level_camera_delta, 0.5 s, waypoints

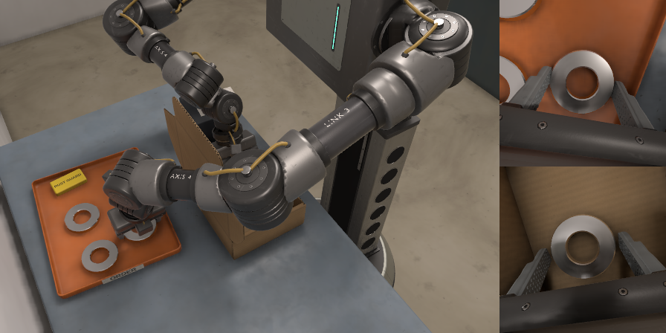R -38 927 748, 17 93 -31, -88 0 -48, 89. L -266 926 628, -18 93 31, 86 0 51, 79. Base. Camera 1805, -1 76 65, 100 2 0

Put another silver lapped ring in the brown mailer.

R495435508500495499501 L559448445501513500490
